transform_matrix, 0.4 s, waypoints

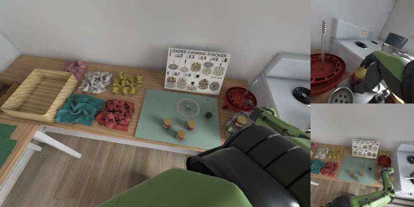R 217 -742 155, 19 -27 -94, -23 -95 23, 59, tips 15 9 124, 24 84 126, 6 84 126, -10 40 63. Base. Head -25 57. Camera 113 -30 883, 49 -23 -84, -42 -91 0
matrix: 0.954 -0.228 0.193 0.217 -0.170 -0.947 -0.273 -0.742 0.245 0.228 -0.942 0.155; gripper: 0.059; thumb: 0.015 0.009 0.124; index: 0.024 0.084 0.126; middle: 0.006 0.084 0.126; ring: -0.010 0.040 0.063
base: 0.000 0.000 0.000
head: -0.437 0.996

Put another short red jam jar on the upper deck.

matrix: 0.957 -0.211 0.198 0.216 -0.154 -0.951 -0.269 -0.742 0.245 0.227 -0.942 0.158; gripper: 0.060; index: 0.024 0.083 0.126; ring: -0.010 0.040 0.066
